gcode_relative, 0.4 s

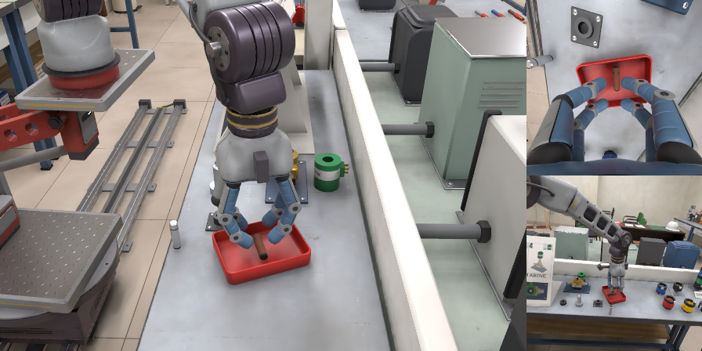R 783 -520 53, 1 -2 -100, 94 34 0, 20, tips 18 -18 146, 18 18 146, -18 17 147, -18 -18 147. Base. Camera 866 -1019 463, -12 83 -54, 99 13 -2

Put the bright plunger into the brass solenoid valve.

G91 G1 X-61.9 Y-4.4 Z14.4 A0.4 B0.1 C0.0 S23.8
